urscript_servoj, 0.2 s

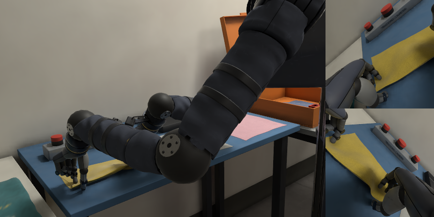R joints 15 -1 -48 96 -26 -98 73, 464 -16 15, 1 0 -100, 86 -51 1, 19, tips 15 23 124, 15 70 125, 6 44 74, -10 41 66, -22 39 59. L joints 34 28 -45 83 45 -55 -5, 589 126 16, 1 0 -100, -79 62 -1, 18, tips 15 -23 124, 15 -70 125, 6 -44 74, -10 -40 66, -21 -39 60. Torso joints 752. Base. Camera 163 877 441, 22 -94 -26, -98 -21 -6
servoj([0.2703, -0.0115, -0.8416, 1.6795, -0.4494, -1.7133, 1.2778]) # right
rq_move(205) # right
set_thumb([0.015, 0.023, 0.124]) # right
set_index([0.015, 0.070, 0.125]) # right
set_middle([0.006, 0.044, 0.074]) # right
set_ring([-0.010, 0.041, 0.066]) # right
set_little([-0.022, 0.039, 0.059]) # right
servoj([0.5999, 0.4802, -0.7825, 1.4416, 0.7793, -0.9577, -0.0825]) # left
rq_move(206) # left
set_thumb([0.015, -0.023, 0.124]) # left
set_index([0.015, -0.070, 0.125]) # left
set_middle([0.006, -0.044, 0.074]) # left
set_ring([-0.010, -0.040, 0.066]) # left
set_little([-0.021, -0.039, 0.060]) # left
set_torso([0.752])
set_base([0.000, 0.000, 0.0000])

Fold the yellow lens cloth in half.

servoj([0.2702, -0.0122, -0.8408, 1.6729, -0.4477, -1.7093, 1.2796]) # right
rq_move(204) # right
set_thumb([0.015, 0.024, 0.124]) # right
set_middle([0.006, 0.044, 0.075]) # right
set_little([-0.021, 0.039, 0.059]) # right
servoj([0.6016, 0.4782, -0.7842, 1.4350, 0.7799, -0.9598, -0.0845]) # left
set_thumb([0.015, -0.024, 0.124]) # left
set_index([0.014, -0.071, 0.125]) # left
set_little([-0.021, -0.039, 0.059]) # left
set_base([0.000, 0.000, 0.0003])
